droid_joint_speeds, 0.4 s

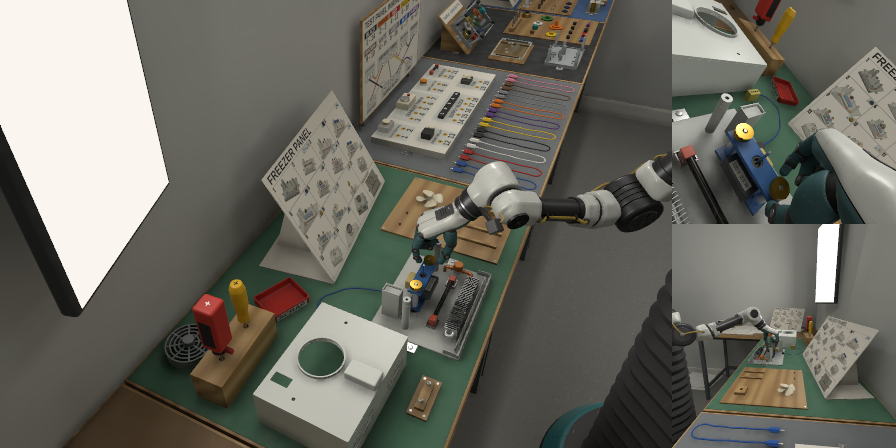R joints 17 15 91 1 -69 20, 545 -362 82, 7 -2 -100, 94 -33 8, 19, tips 15 23 125, 15 70 125, 6 44 75, -10 40 66, -22 39 59. Torso joints 448. Base. Camera 994 415 927, -22 -73 -64, -95 32 -3

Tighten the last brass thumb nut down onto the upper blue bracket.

[0.00, 0.00, 0.00, 0.00, 0.00, 0.00, 0.89, 0.001, 0.017, 0.002, 0.000, -0.012, 0.002, 0.000, 0.000, 0.000, 0.000, 0.000, 0.000, 0.000, 0.000, 0.000, 0.000, 0.000, 0.000, 0.000]
